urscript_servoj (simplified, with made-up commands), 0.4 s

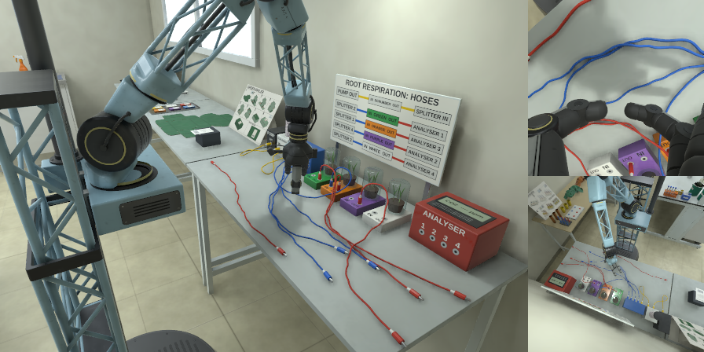R joints 31 40 38 121 -45 36 -15, 599 -1 114, -3 -2 -100, 58 81 -3, 22, tips 0 -23 158, 30 125 157, 0 22 160, -30 122 159. Torso joints 607. Base. Camera -23 -838 659, 46 78 -43, 86 -51 0
servoj([0.5324, 0.6986, 0.6582, 2.1174, -0.7832, 0.6220, -0.2531])
rq_move(219)
set_thumb([0.000, -0.023, 0.158])
set_index([0.030, 0.125, 0.157])
set_middle([0.000, 0.022, 0.160])
set_ring([-0.030, 0.122, 0.159])
set_torso([0.607])
set_base([0.000, 0.000, 0.0000])

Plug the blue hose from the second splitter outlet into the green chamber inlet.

servoj([0.6496, 0.7010, 0.5326, 2.1170, -0.7875, 0.5023, -0.1540])
set_middle([0.000, 0.021, 0.160])
set_ring([-0.030, 0.125, 0.156])
set_torso([0.605])
set_base([0.000, 0.000, -0.0002])
